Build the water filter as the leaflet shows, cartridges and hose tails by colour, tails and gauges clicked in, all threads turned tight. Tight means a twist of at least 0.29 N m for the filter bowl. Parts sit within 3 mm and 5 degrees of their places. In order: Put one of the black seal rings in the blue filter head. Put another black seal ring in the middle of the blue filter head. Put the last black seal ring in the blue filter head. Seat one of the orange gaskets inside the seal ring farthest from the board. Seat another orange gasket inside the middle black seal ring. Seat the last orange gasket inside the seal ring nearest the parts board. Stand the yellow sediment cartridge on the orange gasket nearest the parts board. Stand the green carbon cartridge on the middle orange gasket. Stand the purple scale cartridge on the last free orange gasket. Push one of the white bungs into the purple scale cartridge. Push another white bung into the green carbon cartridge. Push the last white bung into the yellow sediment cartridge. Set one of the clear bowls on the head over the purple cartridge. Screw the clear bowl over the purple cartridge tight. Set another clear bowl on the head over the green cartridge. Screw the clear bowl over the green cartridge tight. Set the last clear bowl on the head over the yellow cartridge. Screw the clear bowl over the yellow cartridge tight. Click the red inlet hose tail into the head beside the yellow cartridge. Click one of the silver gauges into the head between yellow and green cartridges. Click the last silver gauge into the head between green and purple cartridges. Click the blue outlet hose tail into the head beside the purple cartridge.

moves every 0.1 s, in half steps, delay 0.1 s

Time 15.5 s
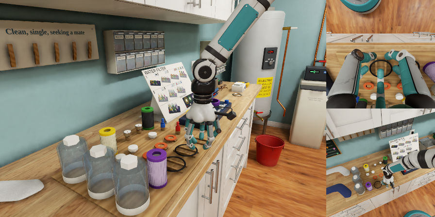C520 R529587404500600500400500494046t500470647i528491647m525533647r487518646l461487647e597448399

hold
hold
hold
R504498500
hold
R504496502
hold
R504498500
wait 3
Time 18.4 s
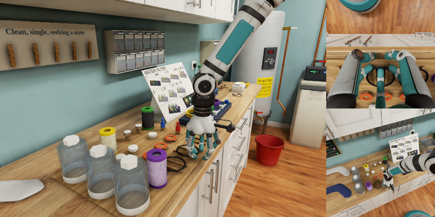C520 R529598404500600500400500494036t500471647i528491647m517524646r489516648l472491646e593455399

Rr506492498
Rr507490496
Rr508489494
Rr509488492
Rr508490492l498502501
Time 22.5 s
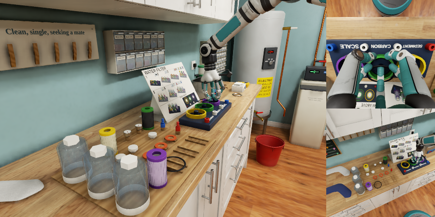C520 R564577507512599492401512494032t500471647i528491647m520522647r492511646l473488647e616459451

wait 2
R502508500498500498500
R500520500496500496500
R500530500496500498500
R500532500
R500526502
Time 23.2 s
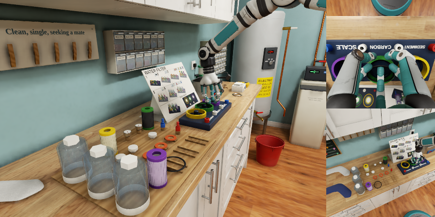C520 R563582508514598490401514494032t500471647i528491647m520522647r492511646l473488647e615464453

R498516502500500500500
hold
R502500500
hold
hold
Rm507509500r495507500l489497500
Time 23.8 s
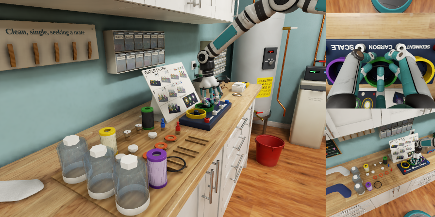C520 R563586508514598490401514494032t500471647i528491647m520522647r492511646l473488647e614468453

Rm506508498l491497498
Rr495507500l492497498
Rm504507499r495506500l493498499
Rm501504501r498502500l496501501
Rm499503502r500500501
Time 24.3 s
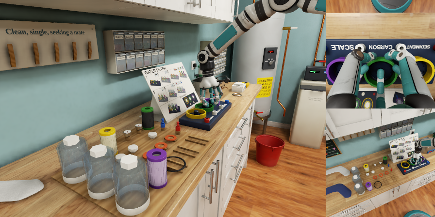C520 R563586508514598490401514494046t500471647i528491647m526531645r486519646l462485645e614467453

Rl500502501
hold
hold
R502484500m499500500
R502470498
R500450492
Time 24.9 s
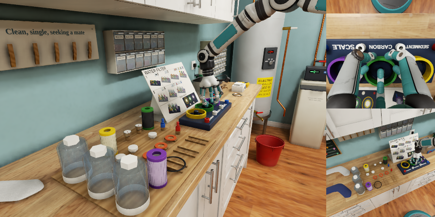C520 R563584508514598490401514494046t500471647i528491647m525533647r487518647l462487646e614467453

R497438482
R488444463
R481460443
R472478422500500502500
R467490408502500502500
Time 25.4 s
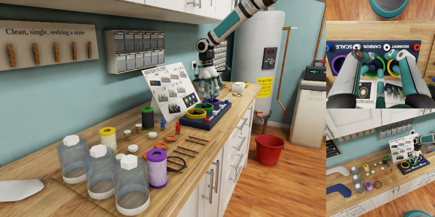C520 R559571498514599490401513494046t500471647i528491647m524534647r487518647l462487646e614455447

R467500400504500504500
R467504400504500506500
R469506402504500506500
R467510402504500506500
R467512402504500506500
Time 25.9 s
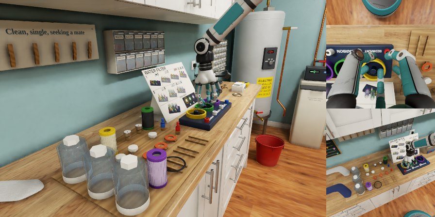C520 R549572471510599494401509494046t500471647i528491647m524534647r487518647l462487646e610446434

R467512402502500506500
R467512404502500508500
R467514404504500508500
R467514402504500506500
R467514402502500504500
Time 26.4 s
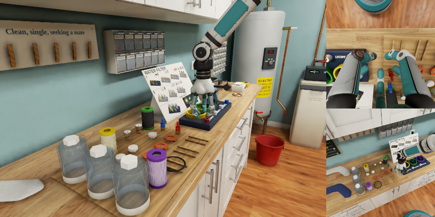C520 R539577444504600498400503495046t500471647i528491647m524534647r487518647l462487646e606443421

R469514402502500504500
R467514404502500504500
R467516404
R467516404500500502500
R467516404500500502500
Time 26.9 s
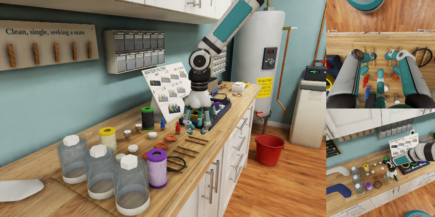C520 R529581417501600500400501495046t500471647i528491647m524534647r487518647l462487646e600445407

R467514404
R467514404
R469514408
R474512422
R479508439
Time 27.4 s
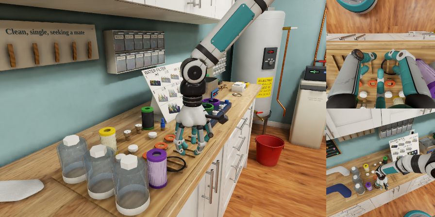C520 R519586391501600500400501495046t500471647i528491647m524534647r487518647l462487646e594453393

R488504459
R495502476
R499498488
hold
hold
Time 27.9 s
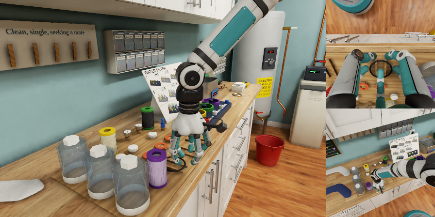C520 R516587383501600500400501495046t500471647i528491647m524534647r487518647l462487646e592457388

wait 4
R504510500m497496500r496506500l502502500
R504524500m495493500l506503500
R502538500m494491500l509503500
R502542500m496495499l504501500
R504534500m497496499l504501500
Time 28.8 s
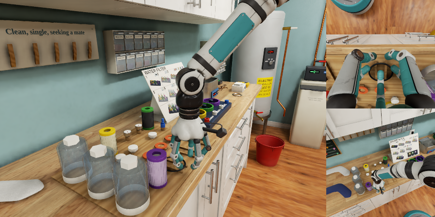C520 R516593383501600500400501495046t500471647i528491647m520528647r483523647l466489646e591461388

R502518500l504501500
R504506500
hold
hold
hold
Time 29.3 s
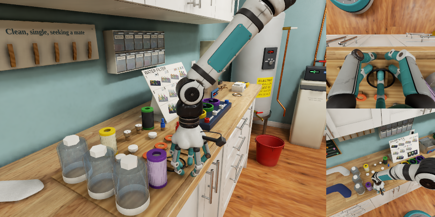C520 R516598383501600500400501495043t500471647i528491647m517524646r483524647l472491646e589464388

Rr505493501
hold
Rr505493501
Rr506491499
R502498500
hold
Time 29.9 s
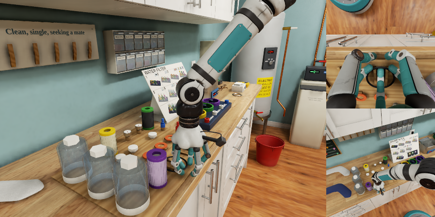C520 R516598383501600500400501495036t500471647i528491647m517524646r489515648l472490646e589464388

Rr505493496
Rr507491495
Rr508489493
Rm499501501r509488492l499502501
Rm499502501r509489492l498502501
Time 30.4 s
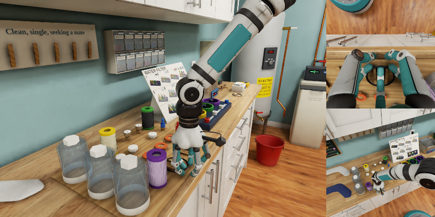C520 R516598383501600500400501495033t500471647i528491647m519522646r492512647l473488646e589465388

Rm499503501r508489492
R504496500
R504484500
R502470502
R504448504
R509430513
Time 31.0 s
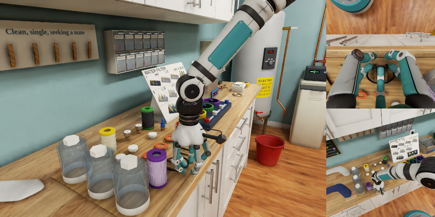C520 R516595383500600500400500495032t500471647i528491647m520522646r492511646l474488647e590462388

R516428529
R523438547
R530452570
R535462586498500498500
R535470594496500494500
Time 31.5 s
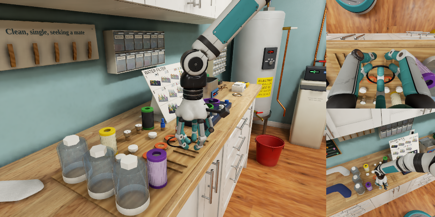C520 R520579394500600500400500495032t500471647i528491647m520522646r492511646l474488647e597448393

R533474596496500494500
R531480598496500494500
R531482598496500492500
R529486600496500492500
R529488600496500494500
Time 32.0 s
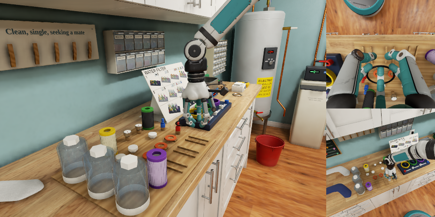C520 R529573420506600496400506495032t500471647i528491647m520522646r492511646l474488647e601443408

R529492600498500494500
R531494600498500494500
R531496600498500496500
R531500598
R533506598500500498500
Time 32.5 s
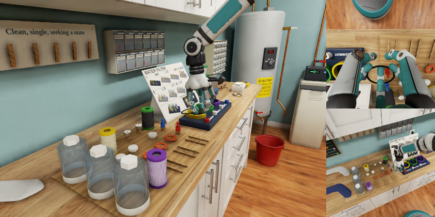C520 R536571448511599492401511494032t500471647i528491647m520522646r492511646l474488647e604446422

R533510596
R533514594
R533516590
R530516576
R523514557
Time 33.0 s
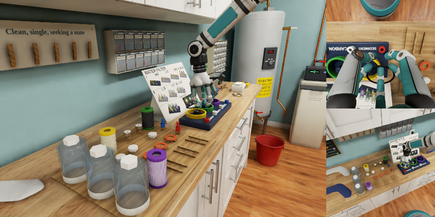C520 R545575474512599492401512494032t500471647i528491647m520522646r492511646l474488647e607452435

R516510539
R513504523
R507500510
hold
hold
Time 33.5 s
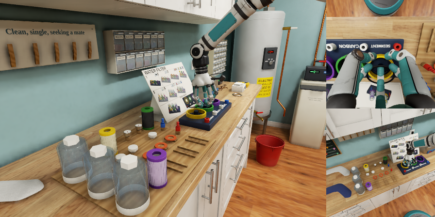C520 R548577484512599492401512494032t500471647i528491647m520522646r492511646l474488647e608456440

hold
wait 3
R502504500496500496500
R502508500494500492500
R500512502494500492500
R500512502494500492500
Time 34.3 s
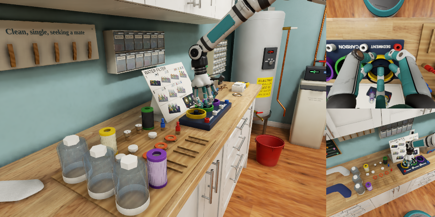C520 R548578484516598490401515494032t500471647i528491647m520522646r492511646l474488647e607459441

R502520500496500494500
R502528500
R500526502
R498518504
hold
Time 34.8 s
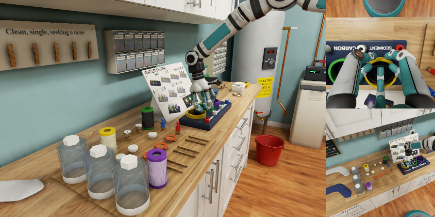C520 R548585484520597487402519494032t500471647i528491647m520522646r492511646l474488647e604467442

R502500500
hold
hold
Rm507509500r495507500l489497500
Rm505508498l491497498
Rm505507498r495507500l492497498
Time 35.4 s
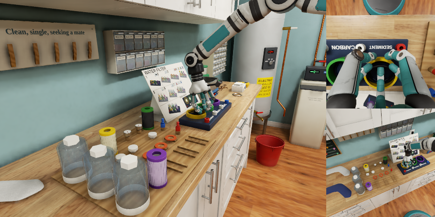C520 R547586485520597487402519494033t500471647i528491647m521523646r492511646l472487646e604468443

Rm504507499r495507500l492498499
Rm501504501r498503500l495501501
Rm499503502r499501501l497502502
Rr500500502
Rm499500501r501499503l501501501
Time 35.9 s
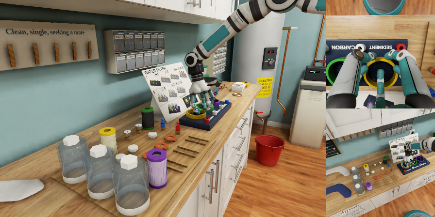C520 R547586485520597487402519494046t500471647i528491647m526533646r487518646l461486646e604468443

Rr501498502
Rr500499502
Rr499500500
Rr499502499
R504496500r496506499
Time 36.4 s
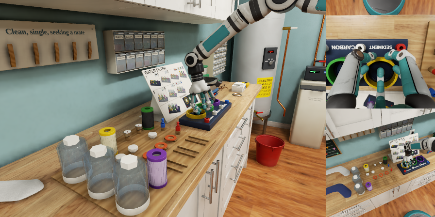C520 R547586485520597487402519494045t500471647i528491647m525533647r488516648l462487647e604468443

R504486500r499503498
R502472500r499502498
R500450496m499500500r501499499
R494432492r500499501
R483434481
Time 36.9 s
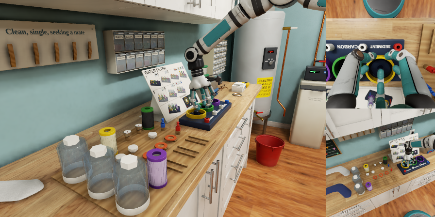C520 R547578484520597488402519494046t500471647i528491647m525533647r487519645l462487647e605464442

R472448466500498502500r500499501l500501500
R455464449502498504500
R443476437506498508500
R436488428507496512500
R434498426509496517500
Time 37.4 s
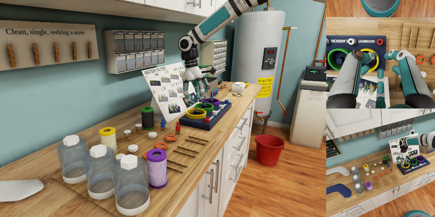C520 R534568472515598491401515492046t500471647i528491647m524533647r486518647l461487647e603457434

R434506426509496517500
R436510426507496516500
R438520427507498514500
R440530429505498510500
R445540435504498506500
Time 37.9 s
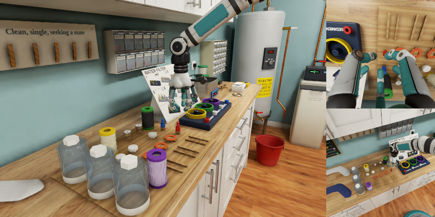C520 R515572452503600499401502490046t500471647i528491647m524533647r487518647l461487647e598457422

R455550441
R467550452
R478542465
R487528477
R495516486
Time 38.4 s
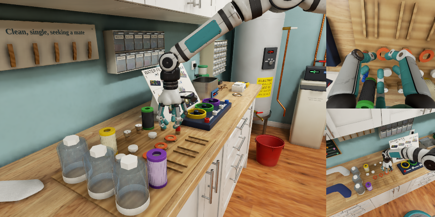C520 R504584438501600500401501489046t500471647i528491647m524533647r487518647l461488647e591470415

R498506494500500502500
hold
R504498500
hold
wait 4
R502506500500502502500t500495500i505498500m496495500r493510500l506502500
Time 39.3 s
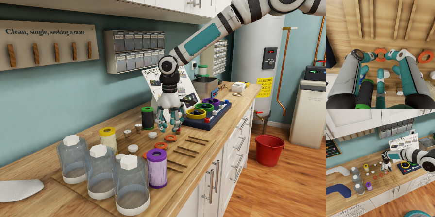C520 R504586437500600500401500489046t500471647i528491647m524533647r487518647l461488647e590473415

R502516500500506502500t500493500i507498500m497497500r492511500l504501500
R504526500500508500500r493510500
R504532500500506500500
R504536500500504500500
R502536500
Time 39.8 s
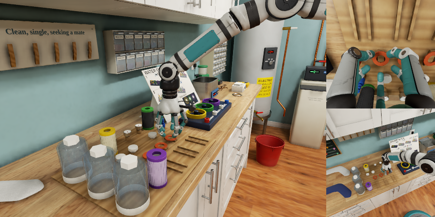C520 R503593437500600500400500494057t500464647i535489647m521530647r479529647l465489647e589477415

R502526500
R504514500
R504504500
hold
hold
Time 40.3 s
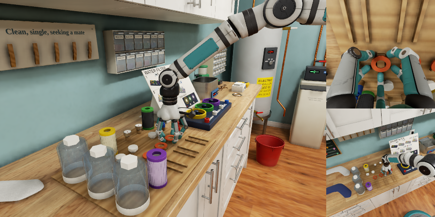C520 R503598437500600500400500495057t500464647i535489647m521530647r478529647l465489647e588482415

R504498498t500502500i498500500m499498500r501498500l502501500
R506498496t500505500i495501500m497495500r503496500l505502500
Rr503496500
Rt500502499i497501499m498497499r502497499l503501499
Rt500503498i496502498m497496498r504495497l505502498
Rt500501500i499501500m500499500r503497499l501500500
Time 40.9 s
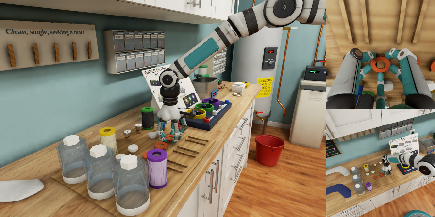C520 R504598437500600500400500495049t500468646i530490646m518525646r480527647l470490646e588482415

R506496500m500499500l501500500
R506484500t500503499i496501499m497496498r505494498l505501498
R504468500
R504442504t500504498i495502498m496495498l506502498
R507422510m497496499r503496498
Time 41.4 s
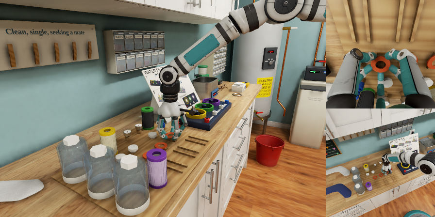C520 R504594437500600500400500495044t500470646i529490646m517524645r482525646l472491646e589479415

R512418529
R519426547
R530442570t500503500
R542456584
R551470589
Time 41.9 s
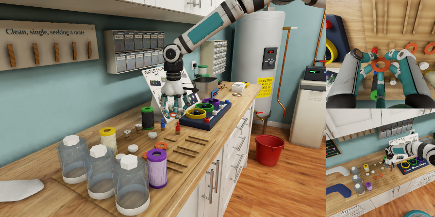C520 R509576450500600500400500495043t500471646i528491646m517524646r483524646l472491646e593465419

R555480589t500501499i497501499m498496499r501498500l504501499
R559490587i498500500m498497499r500499500l502501500
R561494587t500500499i499500500m499498499l502500500
R561496587t500499500r499500500l501500499
R563500588i500501500m499499500
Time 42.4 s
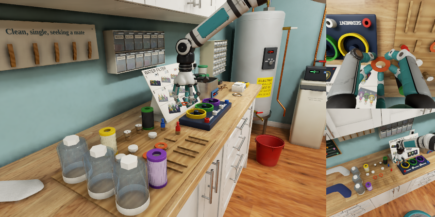C520 R524572474500600500400500495044t500470646i528491646m518524646r482525646l472490646e601458431

R563502588t500502500i498501499m498497499r501499499l504501498
R563504588t500504499i497501498m498496498r503497498l505502498
R563506586i496501499m497496498r503497499
R564508584
R564510584t500502499
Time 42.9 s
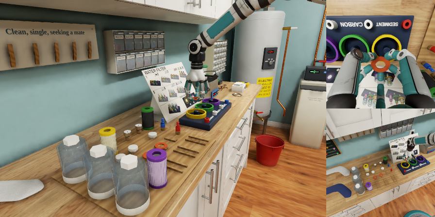C520 R541574498500600500400500495043t500471646i528490646m517523646r482525646l472491646e609458442

R563512586i497501499m498497499r501498499l504501499
R563512586t500501500i499501499m499498499r500499500l503500500
R566516584l502500500
R564516582t500501500r500501500
R560518577t500500499i500501500m499499500
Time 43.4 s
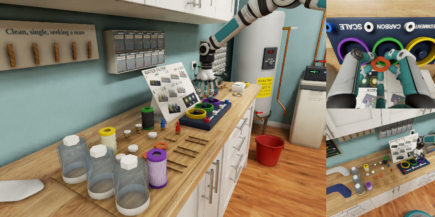C520 R558578522500600500400500495044t500470646i528491646m518523646r482525646l472490646e617464454

R550516567t500499500m500499500l501500499
R543512552i500500501
R530506536t500503500i497501499m498497499r502497499l504501499
R519504519t500504499i495501498m497496498r502496499l505502498
R508502506
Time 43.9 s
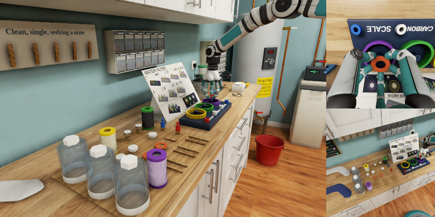C520 R569582536500600500400500495045t500470646i528491646m518524646r482525646l472490646e623472462

Rt500502499i497501499m498497499r501498499l504501499
Rt500501499i499501499m499498499r501499499l502500499
R502496498i499501500l502500500
Rt501500500i500501500m499499500r500500501l501500500
Rt500502500i498501499m498497499r501499500l504501499
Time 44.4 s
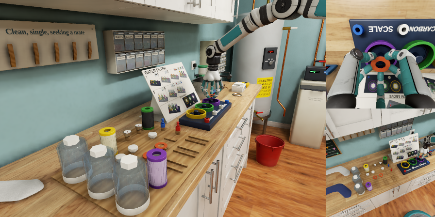C520 R570582537500600500400500495044t500470646i528491646m518524646r482525646l472490646e623473463

Rt500503499i496501498m497496498r502497499l506502498
R502498500i497501499m498496498r502497499l505501498
Rt500501500i498500500m499497499r501499500l503501499
Ri499500500m499498500l502501499
Rm499499500
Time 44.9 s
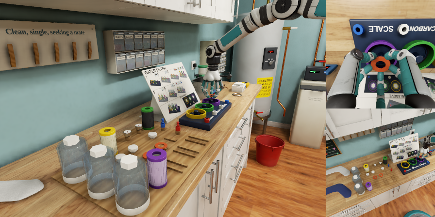C520 R570582537500600500400500495044t500470646i528490646m518523646r482525647l472490646e623473463

Rt500500499i500501500r500500499l501500500
hold
R502498498m499499500
R502498496t500501500m499499499r500499500
Rt500504499i496501498m497496498r502497499l505501498
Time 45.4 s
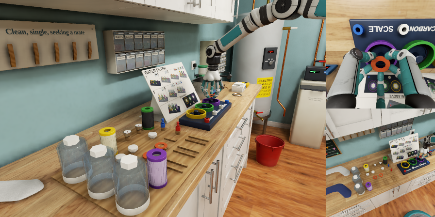C520 R570582537500600500400500495046t500469646i529490646m518524646r482526646l472490646e623473463

Rm497495498r503496499l505502498
hold
Rm498496498r502497499
R502504498t500501500i498501500m498497499r501499500l504501499
R500516498i499501500m498498499l503500499
